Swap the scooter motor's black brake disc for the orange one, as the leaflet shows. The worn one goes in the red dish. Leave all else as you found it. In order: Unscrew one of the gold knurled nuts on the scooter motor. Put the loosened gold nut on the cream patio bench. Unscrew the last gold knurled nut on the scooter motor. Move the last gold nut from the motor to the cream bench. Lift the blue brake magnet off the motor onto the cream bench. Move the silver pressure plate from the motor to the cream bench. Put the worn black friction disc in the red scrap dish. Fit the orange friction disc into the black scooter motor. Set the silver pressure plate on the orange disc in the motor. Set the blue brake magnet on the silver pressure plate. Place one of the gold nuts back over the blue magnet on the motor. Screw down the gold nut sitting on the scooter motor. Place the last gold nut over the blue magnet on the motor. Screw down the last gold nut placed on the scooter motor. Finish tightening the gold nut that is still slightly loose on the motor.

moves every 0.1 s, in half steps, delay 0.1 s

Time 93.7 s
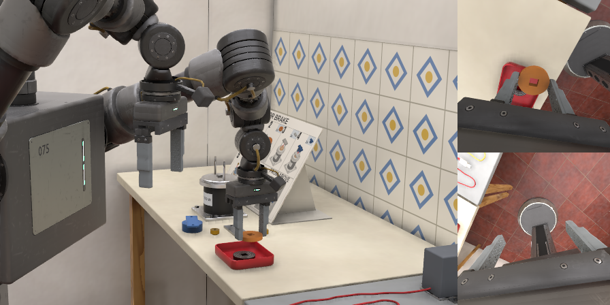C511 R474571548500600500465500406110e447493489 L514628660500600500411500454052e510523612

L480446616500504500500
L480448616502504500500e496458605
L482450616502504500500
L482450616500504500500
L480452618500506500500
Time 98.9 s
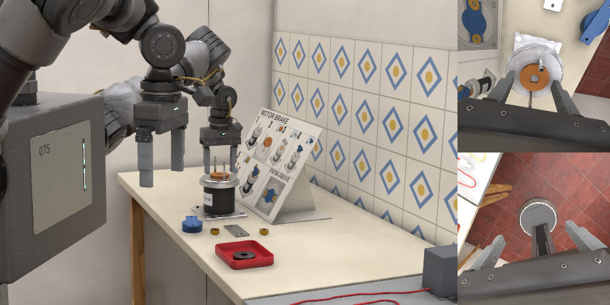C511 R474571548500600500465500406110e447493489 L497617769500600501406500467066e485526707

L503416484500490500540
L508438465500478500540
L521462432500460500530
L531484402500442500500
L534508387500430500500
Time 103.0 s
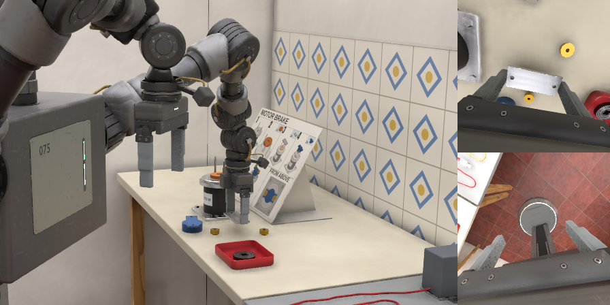C511 R474571548500600500465500406110e447493489 L509635727500600501535501406091e500517682

L490380531
L488390549
L483400567
L474426588
L469452604
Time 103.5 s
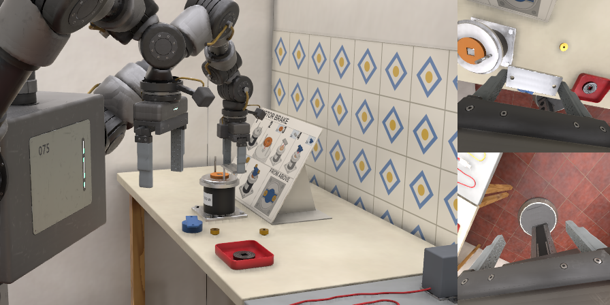C511 R474571548500600500465500406110e447493489 L505605740500600501535501406091e487504685

L468484613
L470510610500498500500
L476534586
L484542553
L494528523
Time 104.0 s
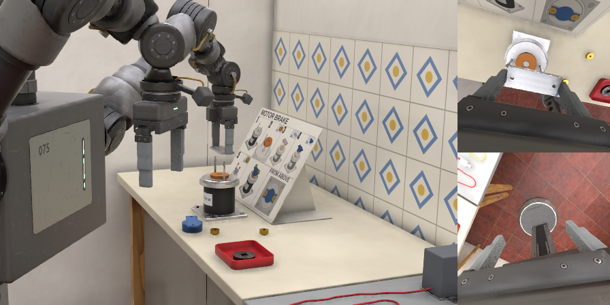C511 R473570548500600500465500406110e447493489 L497606767499600499536500407091e478516706

hold
hold
hold
L498508500
L498516500
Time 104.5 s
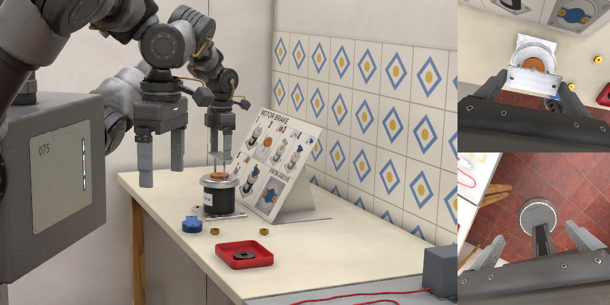C511 R473571548500600500465500406110e447493489 L497608768500600500536501407091e478517706

L500518498
L500516498
L500516498
L498514500
L498508500
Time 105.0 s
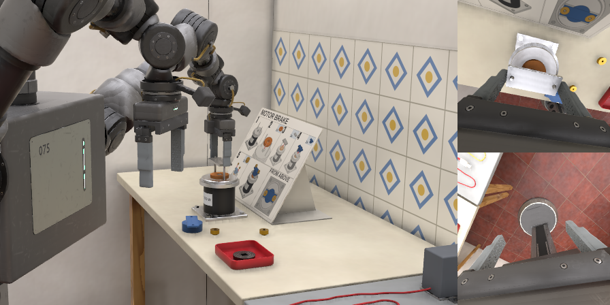C511 R473571548500600500465500406110e447493489 L497614768500600500536500407091e479520707

hold
hold
hold
L500514498
L500528498
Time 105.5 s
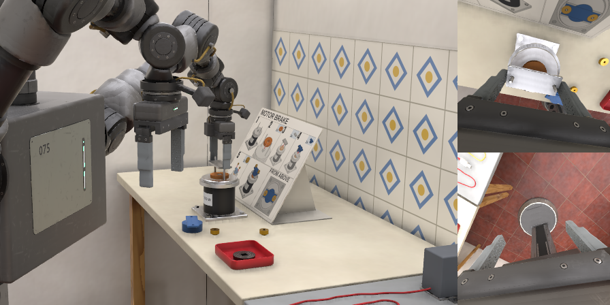C511 R474571548500600500465500406110e447493489 L497615768500600500536500407091e480521708

L500532500
L500524500
L500512500
Le494498502
hold
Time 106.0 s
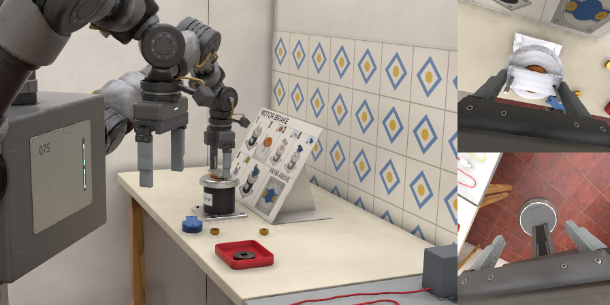C511 R473570548500600500465500406110e447493489 L497621768500600500536501407091e480524709

hold
L500500500500500500519
hold
hold
hold
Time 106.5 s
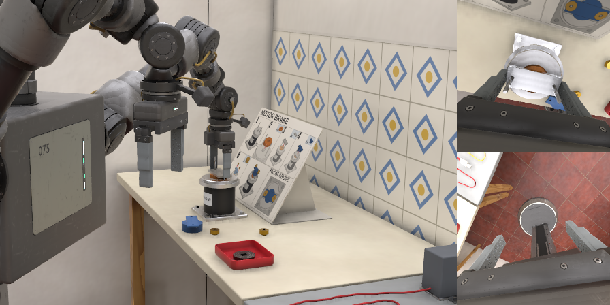C511 R473570548500600500465500406110e447493489 L497621768500600500536500407101e480523709

hold
hold
hold
hold
L498478500
L498452500
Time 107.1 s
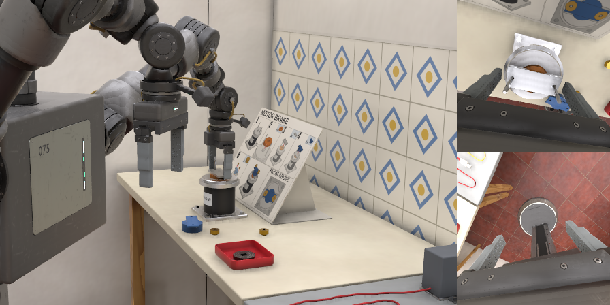C511 R474571548500600500465500406110e447493489 L497620768500600500536500407110e480522709

L500432496
L495422488
L483430461500504500500
L469450430500510500500
L457474407500512500500
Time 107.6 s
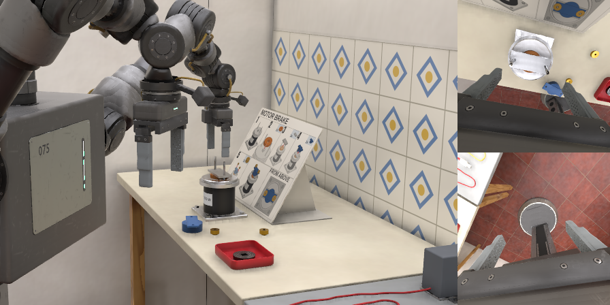C511 R473570548500600500465500406110e447493489 L493603761500600501533501406110e479509698

L450498393498514500500e528452420
L450528393498514502500e531474434
L455554403498514502500
L465582426498514500500
L474604448498516500500
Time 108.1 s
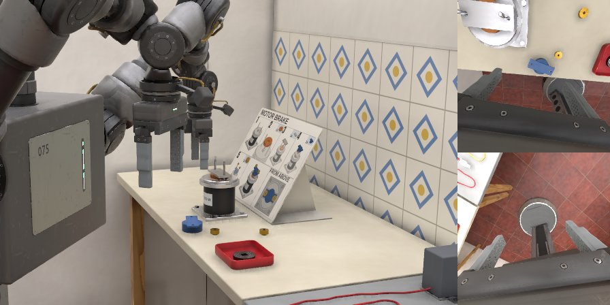C511 R473570548500600500465500406110e446493489 L481612735500600500520500402110e488504684

L483616465500514502500
L490616479500512500500e527570544
L493600488500510500500e513564547
L496578494500506500500
L498542498
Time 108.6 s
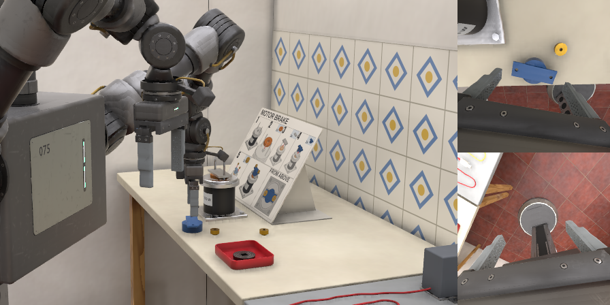C511 R473570548500600500465500406110e446493489 L479641730500600500510500400110e495522694

hold
hold
hold
L500518498
L500534500
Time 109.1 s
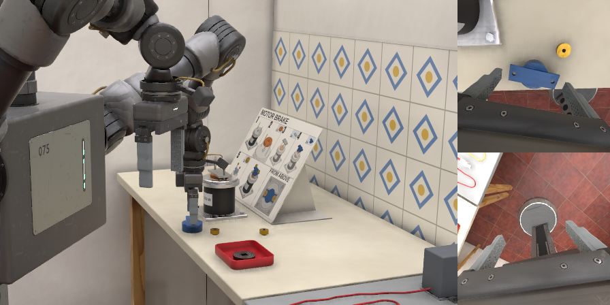C511 R473570548500600500465500406110e446493489 L479644729500600500510500400110e496524695

L498526502
hold
L500500498
L500498496500500500470
hold
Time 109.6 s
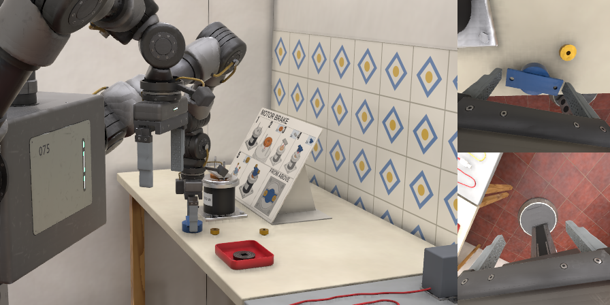C511 R473570548500600500465500406110e446493489 L478647729500600500510500400110e496527697

L500500500
hold
hold
hold
hold
hold
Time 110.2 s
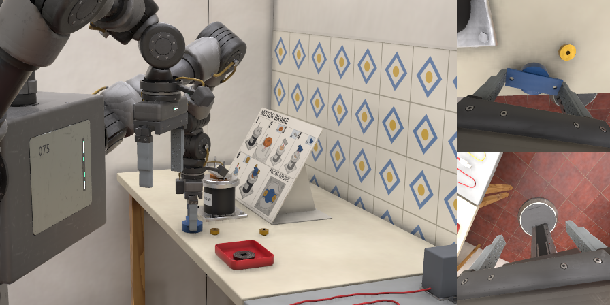C511 R473571548500600500465500406110e446493489 L478647729500600500510500400092e496527697

L500472500
L500442502500498500500
L502410504500494500500e485434463
L502388506500490500500e477422456
L505380514500490500500e473424454
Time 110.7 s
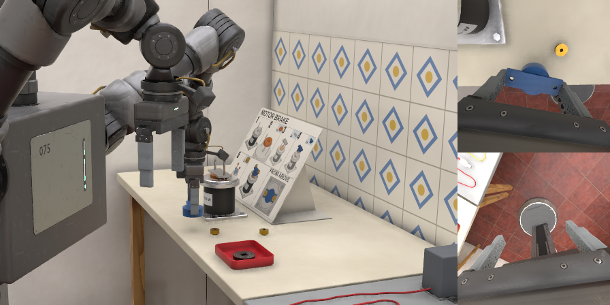C511 R474570548500600500465500406110e447493489 L479630730500600500514500401092e493514689

L510386523500488500500e471434458
L517392537500488500500e466444470
L524398550500488500500e461456487
L531412566500488500500e459472511
L536428582502488500500e458490535
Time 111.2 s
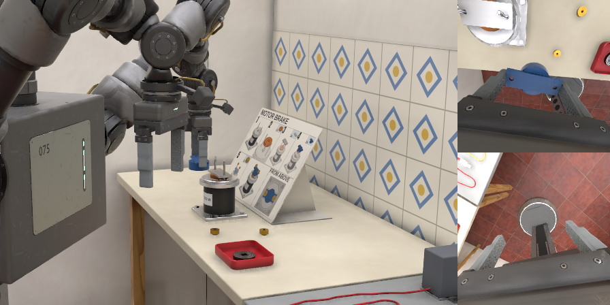C511 R473571548500600500465500406110e446493489 L484602741500600500525500403092e483501684

L541452595502488500500e460512559
L545478599500488500500e465532575
L543504591500490498500e473548576
L536526576502492498500e485554567
L521546547e499550546
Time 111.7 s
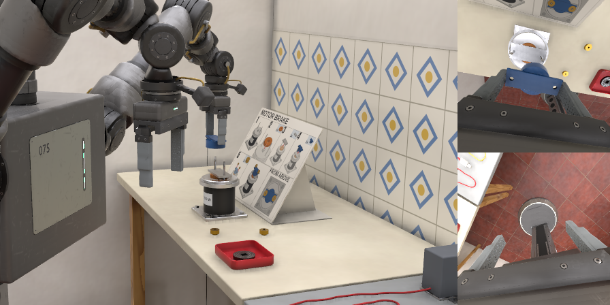C511 R474571548500600500465500406110e447493489 L495598766499600499535499406092e475510702

L509556517e512540525
L502552502e515528511
L500538496
L500520498
hold
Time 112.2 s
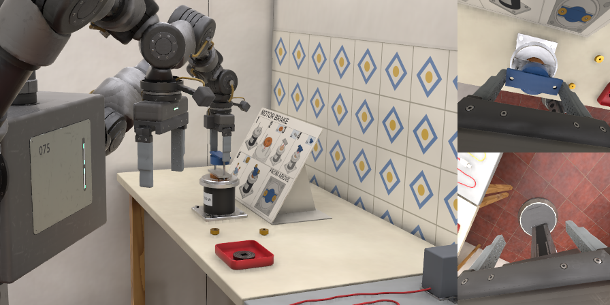C511 R474571548500600500465500406110e447493489 L496611768500600500535500406092e478517707

hold
hold
hold
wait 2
L498496496
hold
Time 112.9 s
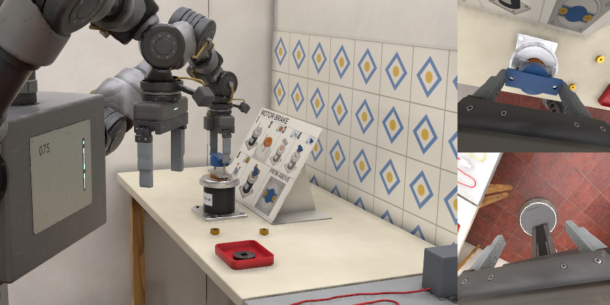C511 R474571548500600500465500406110e447493489 L496611768500600500535500406092e478517706

L500496498
hold
hold
L498504500500498500500
L498512498
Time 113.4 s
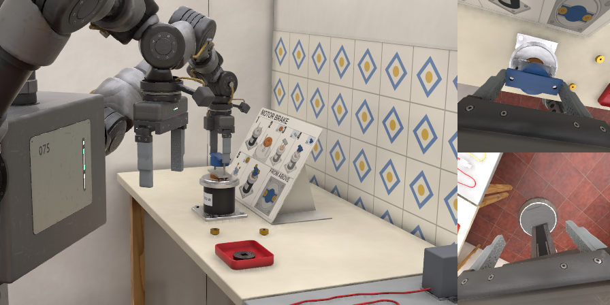C511 R474571548500600500465500406110e447493489 L496611768500600500536500407092e478518707

L500514498
L500514500
L498514500
L498512498
L500506498
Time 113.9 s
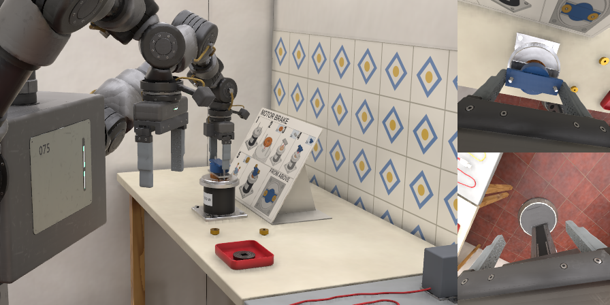C511 R474571548500600500465500406110e447493489 L496616768500600500536500407092e479520708

hold
hold
hold
L500502498500500500518
hold
hold
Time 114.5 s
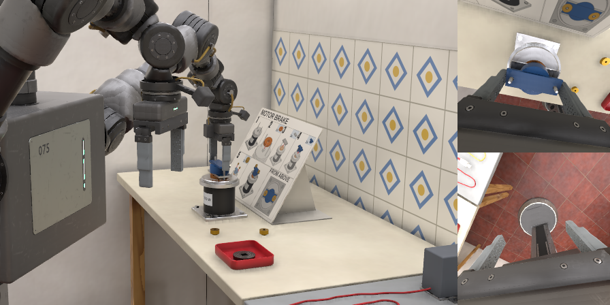C511 R473571548500600500465500406110e447493489 L496616768500600500536500407106e480520707

hold
hold
hold
hold
L500478500
L500456498500498500460
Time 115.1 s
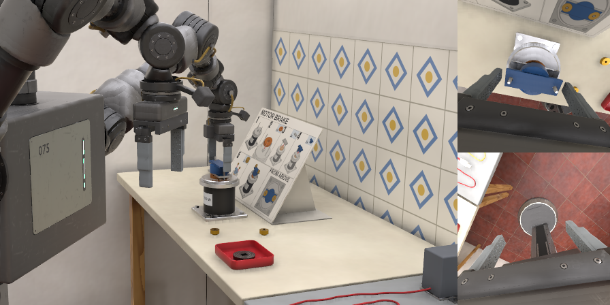C511 R474571548500600500465500406110e447493489 L496615768500600500536500407110e479520707

L499442486500492500460
L496442468500482500460
L497454434500464500460
L495472404500446500460
L494494384500432500470e508434417
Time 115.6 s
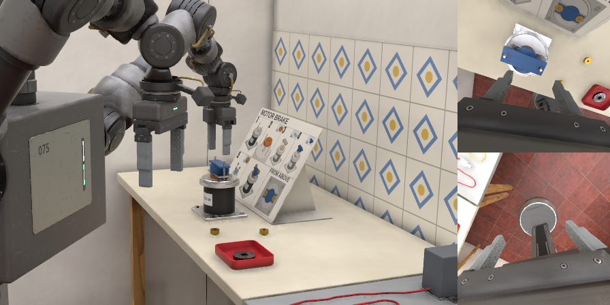C511 R473570548500600500465500406110e447493489 L496603755500600500559500419061e479505695

L493516382500426500500
L494544394498424500500
L493570410498422502500
L495592430498424502500
L498606448500424500500e524538526
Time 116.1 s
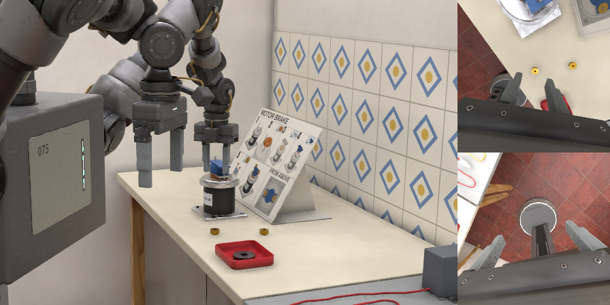C511 R473570548500600500465500406110e447493489 L494617728500600500598500478042e484501683

L497614458500426500500e525554542
L498612466500434500500e528566548
L498598478500452500500
L499574490500470500500
L500542496500484500500
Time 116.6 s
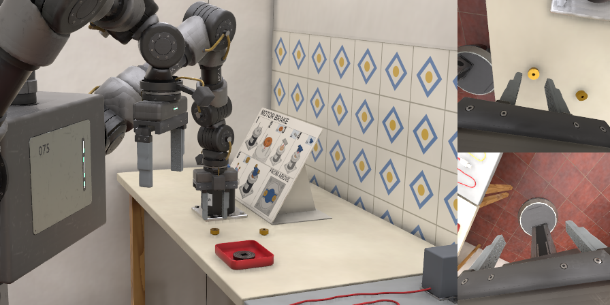C511 R473570548500600500465500406110e447493489 L494644721499600500595501530042e491517695

hold
hold
hold
L498518498
L500534500
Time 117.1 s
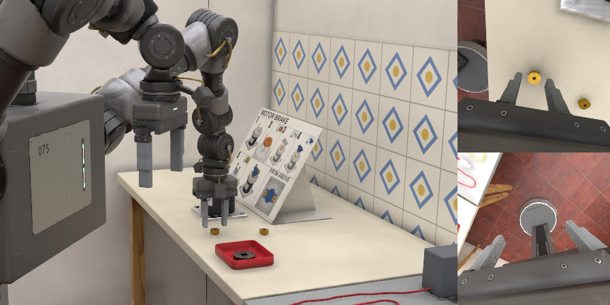C511 R473570548500600500465500406110e447493489 L494647720500600500595500532042e491519696

L500528502
hold
hold
L500496498500500498469
hold
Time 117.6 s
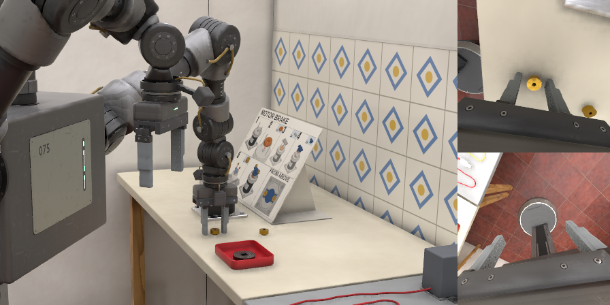C511 R473570548500600500465500406110e447493489 L494651721500600500595500532042e492522697

L500500500500500500500
hold
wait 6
L500502502
hold
hold
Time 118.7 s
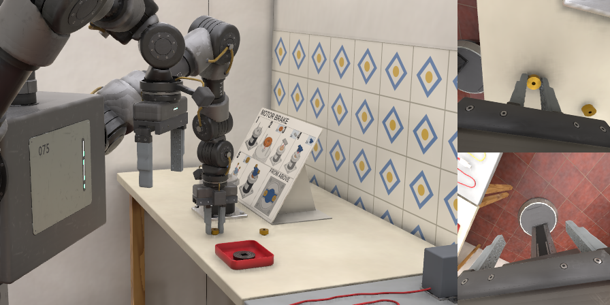C511 R473571548500600500465500406110e447493489 L494650721500600500595500532023e492522697

hold
L498472506500490500500
L499436514500478500500
L500404530500456500500e458428479
L497388546500436500500e445426484
L496384560500422500500e456438477
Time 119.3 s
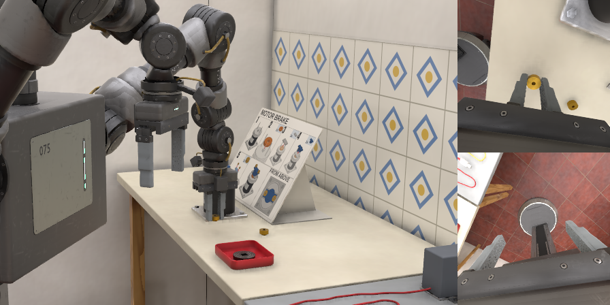C511 R474571548500600500465500406110e447493489 L494635726500600500584500554023e484508693

L499388568500418500500e478456470
L502394576500414502500e484472479
L502404582498414502500e480486501
L499420598500414500500e470504532
L496444615500414500500e464524561
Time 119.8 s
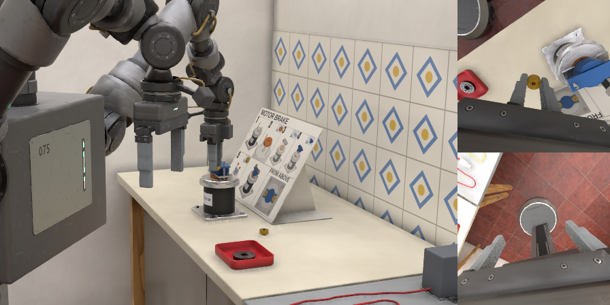C511 R474571548500600500465500406110e447493489 L494607746500600500521500598023e477502692

L497480625500418500500e460548583
L499508626500424500500e458566591
L499534598502440500500
L500546560502458500500
L502532526502478500500
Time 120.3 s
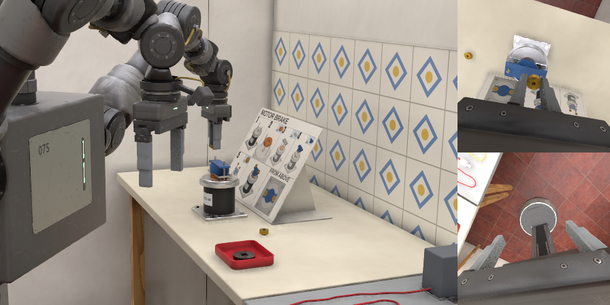C511 R473570549500600500465500406110e447493489 L493606775499600499456500590023e468517712

L500510506502492500500
hold
hold
L502502502
L502504502
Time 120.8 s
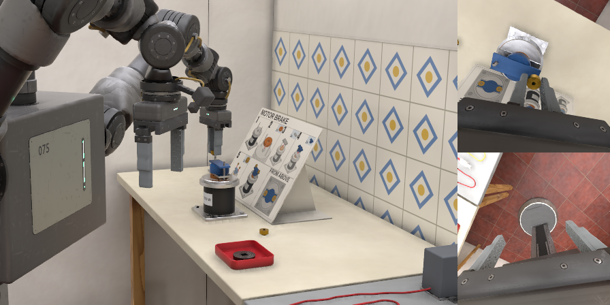C511 R473570548500600500465500406110e447493489 L493608777500600500450500587023e468518713

L502508500500496500500
L500510498500490498500
L500512498500486498500
L500512500500488500500
L500508500
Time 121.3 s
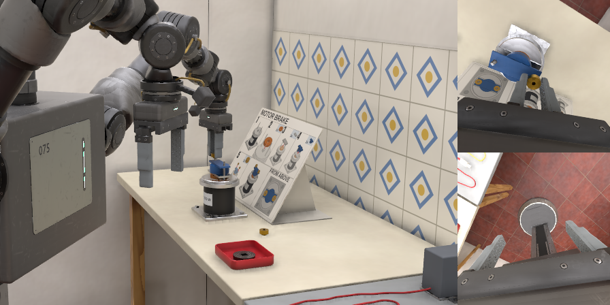C511 R473570548500600500465500406110e447493489 L493611777500600500444500583023e468520714

L500504500500498500500
hold
hold
L500504500500546500500
L500504500500594500500
L500504500500614500500
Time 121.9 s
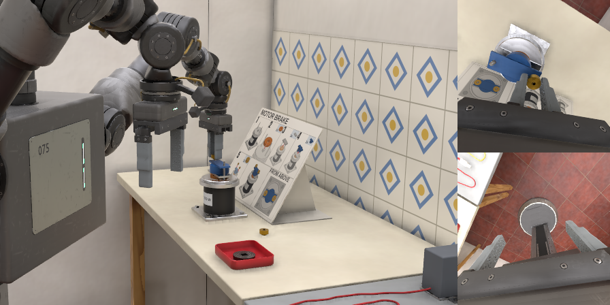C511 R473570548500600500465500406110e447493489 L493611777500600500473500596023e470520714

L500504500502618500500
L500504500502618500500
L500504500500618500500
L500504500500618500500
L500504500500618500500
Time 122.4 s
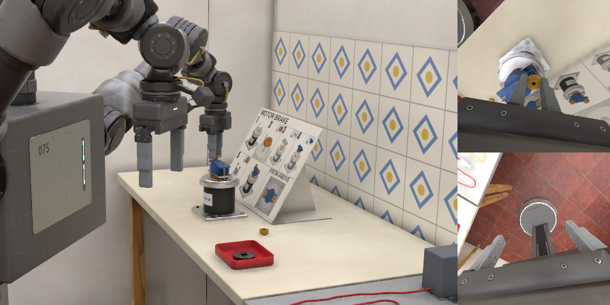C511 R473570548500600500465500406110e447493489 L493611777500600500564500576023e474525714

L500504500500620500500
L500504500500618500500e518534505
L500504500500618500500
L500504498500616500500
L498504498500618500500e508516501
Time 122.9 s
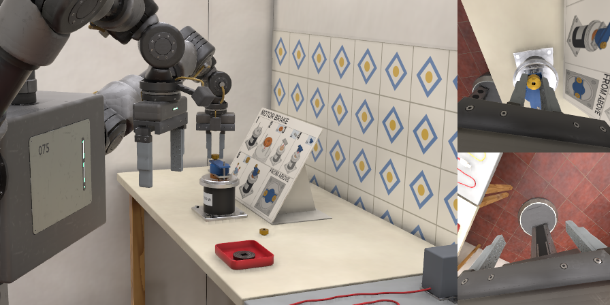C511 R473570548500600500465500406110e447493489 L493612777500600500597500478023e478533715

L498504498500618500500e502504500
L498504498500616500500e500500500
L498504500500616500500e500502502
L498504500500618500500e502502500
L498504500500618500500e500502502
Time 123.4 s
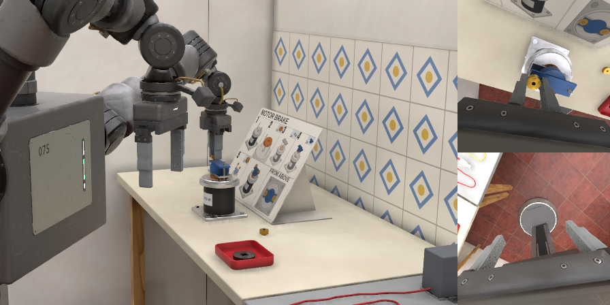C511 R473570548500600500465500406110e447493489 L493612777500600500525500403023e478533715

L498504500500616500500e500502500
L498504500500616500500e500502502
L498504500500616500500e500502502
L498504500500618500500e502502500
L498504500500616500500e500500500
